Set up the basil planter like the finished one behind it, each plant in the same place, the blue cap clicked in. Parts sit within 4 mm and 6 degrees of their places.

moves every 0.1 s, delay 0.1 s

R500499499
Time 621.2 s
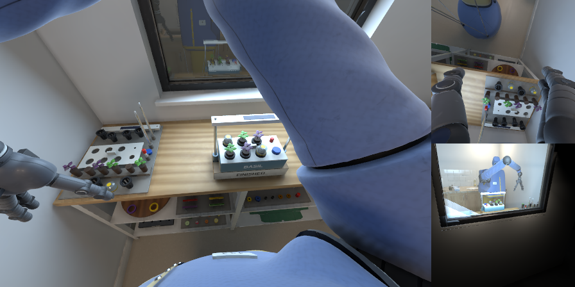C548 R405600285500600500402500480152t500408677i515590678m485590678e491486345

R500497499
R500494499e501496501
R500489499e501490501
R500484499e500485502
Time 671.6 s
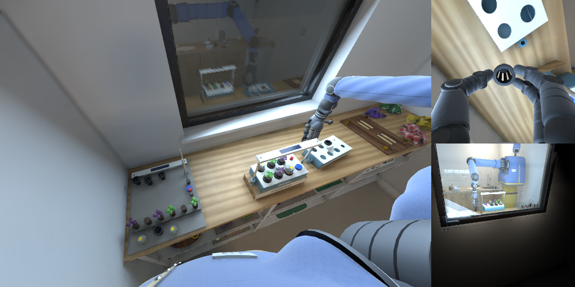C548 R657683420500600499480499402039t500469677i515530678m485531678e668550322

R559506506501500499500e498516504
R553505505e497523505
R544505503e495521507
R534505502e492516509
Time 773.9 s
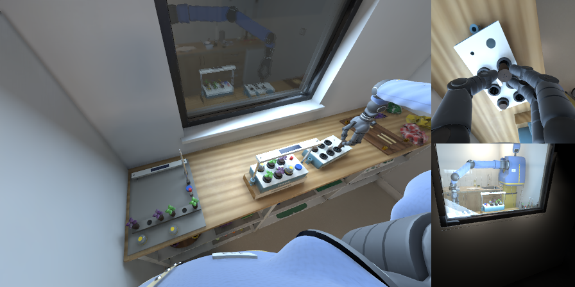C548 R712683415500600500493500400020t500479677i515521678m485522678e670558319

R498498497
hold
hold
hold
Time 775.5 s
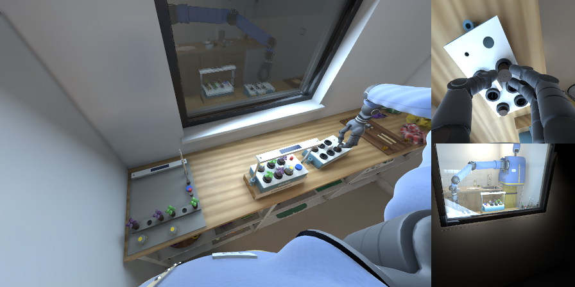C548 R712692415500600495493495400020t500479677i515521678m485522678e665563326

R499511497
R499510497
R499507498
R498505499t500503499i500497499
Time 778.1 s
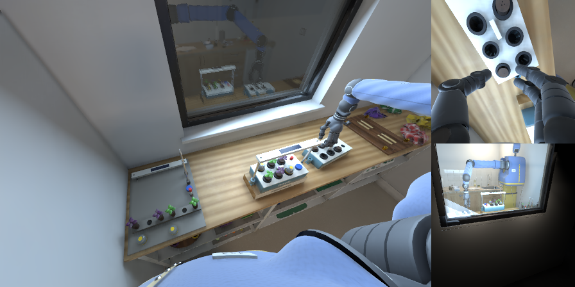C548 R670682416501600496490497401047t500465677i515534678m485534679e672556317

R435488497500502501500
R434489497e489496515
R434489497499501501500e489495518
R433489497500502501500e488496518
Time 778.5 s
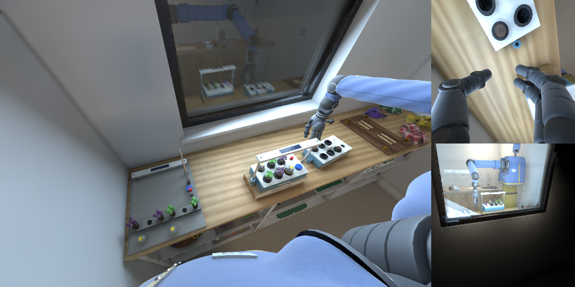C548 R642679415501600497488497401047t500465677i515534678m485534679e669554321

R434489495e486499519
R435488494499502501500e485497521
R435489494499502501500e483497523
R434489493500502501500e480497524
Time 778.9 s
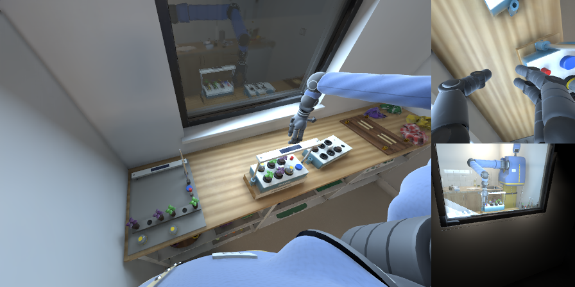C548 R614674414501600497485497401047t500465677i515534678m485534679e663552329

R435489491500502501500
R436488489500502501500
R436488486500503501500e477490524
R438489481500504500500e474484525
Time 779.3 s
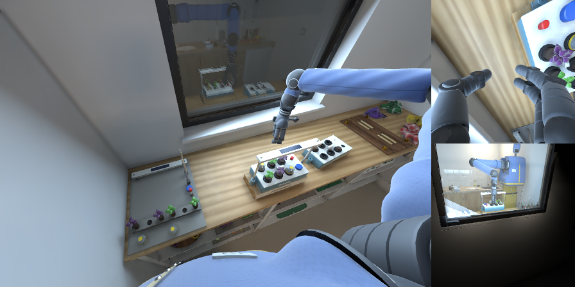C548 R586669410500600498482498402047t500465677i515534678m485534679e655549339

R439488476500505500500e476488522
R442490469499505501500e480495518
R445491466499504501500e478487518
R446494462500503501500e476485518
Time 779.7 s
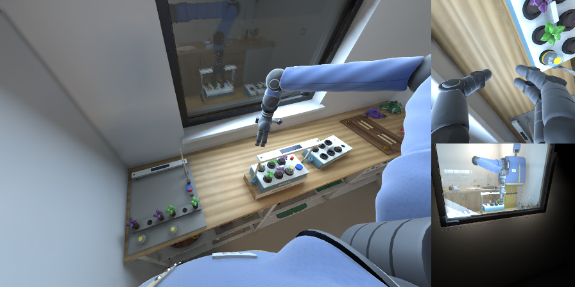C548 R561666399500600498475498403047t500465677i515534678m485534679e644543348

R447495459500503500500e477492518
R449496457500504500500e477500518
R450497456499503501500e473502519
R451497454499503501500e472502519
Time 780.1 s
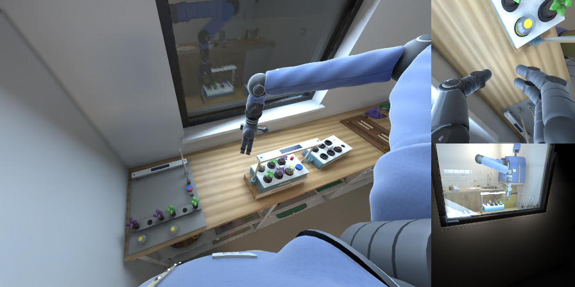C548 R538664382501600499470499405047t500465677i515534678m485534679e632540358

R452496455500503501500e467501520
R452495455500502500500e462501522
R451493454499502500500e456500523
R451493454499502500500e454499522
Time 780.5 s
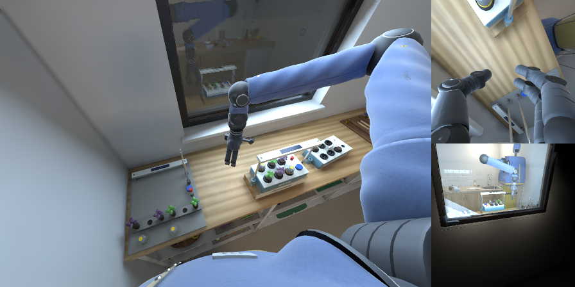C548 R517663363501600499466499406047t500465677i515534678m485534679e614540368

R452492455500502501500e450499519
R453498454500502501500e448504519
R453505454499502500500e441509519
R454515456499502500500e437517517
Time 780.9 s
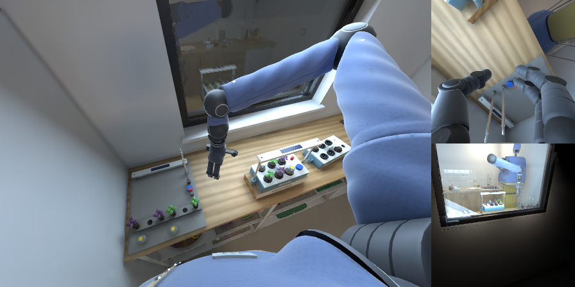C548 R497662344500600500463500407047t500465677i515534678m485534679e588540377

R456523456500502500500e435524514
R458527458500502501500e439528510
R459531459500502501500
R461534460
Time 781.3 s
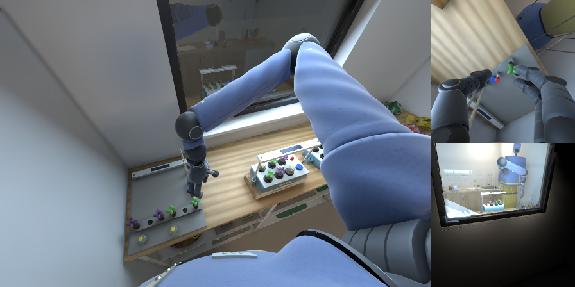C548 R479673326500600499460500408047t500465677i515534678m485534679e557552382

R461536460500501500500
R462536462500502500500
R463536463e444534490
R466534465500502501500e442515487
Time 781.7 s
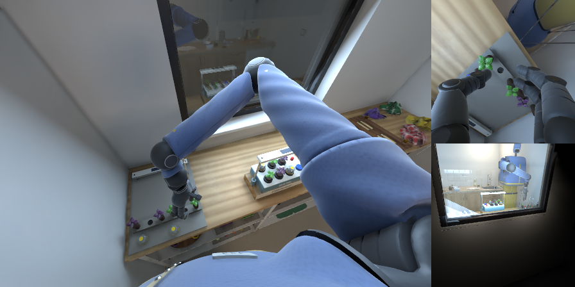C548 R462689310501600499458500409047t500465677i515534678m485534679e529568380

R470530469e449511486
R476524475e464516487
R481520480500501501500
R487513487
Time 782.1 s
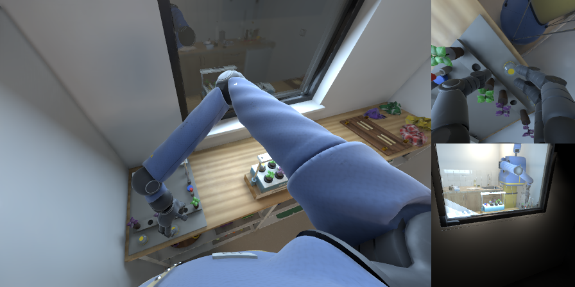C548 R451701298501600500456500410047t500465677i515534678m485534679e511574374

R492509490
R496504495
R498500498501500500500
hold
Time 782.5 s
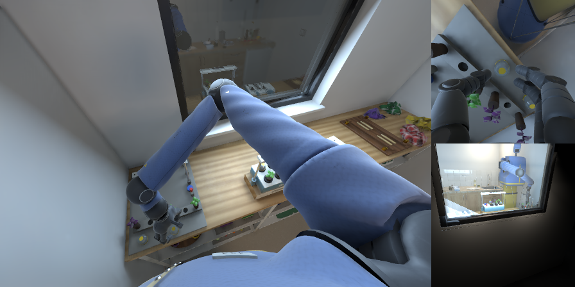C548 R447705295500600500456500410047t500465677i515534678m485534679e507577372

hold
hold
hold
R500500499
hold
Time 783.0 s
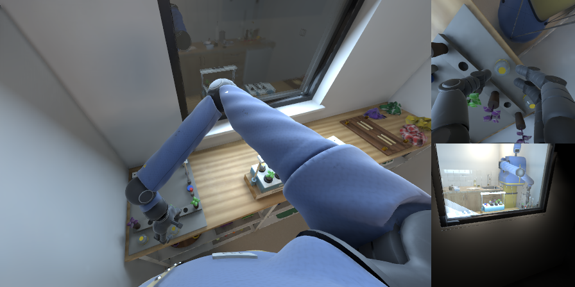C548 R447705295500600500456500410047t500465677i515534678m485534679e507577372

R500500499
hold
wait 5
R499506500
R499513501
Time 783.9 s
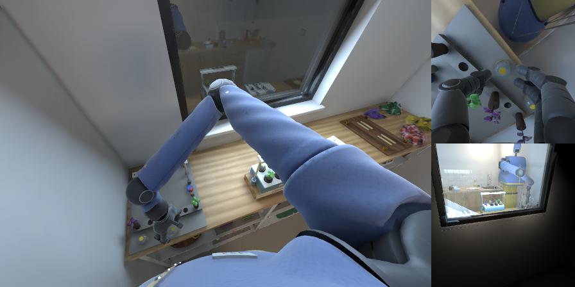C548 R448706295500600500456500410047t500465677i515534678m485534679e507578372

R500516501
R500516500
R499513500
R499511499t500505500i500495500m500495500
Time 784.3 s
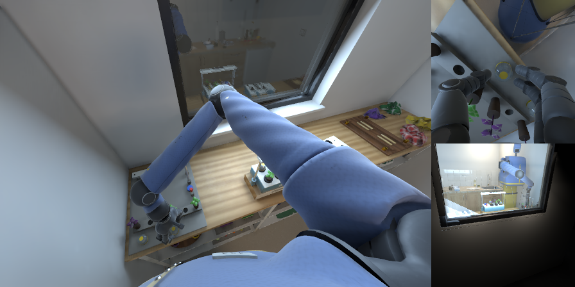C548 R448713296501600500456500410047t500465677i515534678m485534679e508582372

R500508499t500506500m500494500
R500506499t500506500i500495500m500494500
Rt500506500i500495500m500494500
Rt500506500i500495500m500494500
